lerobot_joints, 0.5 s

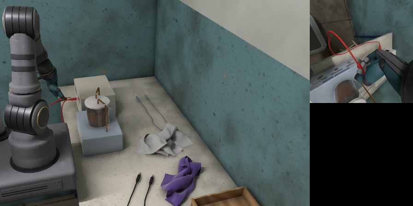R joints -58 8 26 127 -36 42 -2, 176 307 167, 51 -46 -72, -8 81 -58, 1, tips 15 29 90, 15 48 91, 5 38 53. Torso joints 582. Base. Camera 137 -900 836, 29 82 -50, 95 -31 4
{"j1.pos": -57.7, "j2.pos": 7.7, "j3.pos": 25.8, "j4.pos": 126.8, "j5.pos": -36.1, "j6.pos": 42.2, "j7.pos": -2.4, "grip.pos": 2, "thumb_x.pos": 14.7, "thumb_y.pos": 29.1, "thumb_z.pos": 90.3, "index_x.pos": 15.3, "index_y.pos": 48.4, "index_z.pos": 91.5, "middle_x.pos": 5.5, "middle_y.pos": 37.8, "middle_z.pos": 52.9, "t1.pos": 582.4, "forward.pos": 0.0, "left.pos": 0.0, "turn_left.pos": 0.0}

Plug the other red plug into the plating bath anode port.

{"j1.pos": -67.1, "j2.pos": 30.0, "j3.pos": 18.5, "j4.pos": 127.9, "j5.pos": -56.5, "j6.pos": 37.5, "j7.pos": 25.5, "grip.pos": 0, "thumb_x.pos": 15.5, "thumb_y.pos": 37.2, "thumb_z.pos": 86.1, "index_x.pos": 17.0, "index_y.pos": 40.1, "index_z.pos": 87.0, "middle_x.pos": 5.5, "middle_y.pos": 37.9, "middle_z.pos": 52.9, "t1.pos": 582.4, "forward.pos": 0.1, "left.pos": 0.0, "turn_left.pos": 0.0}
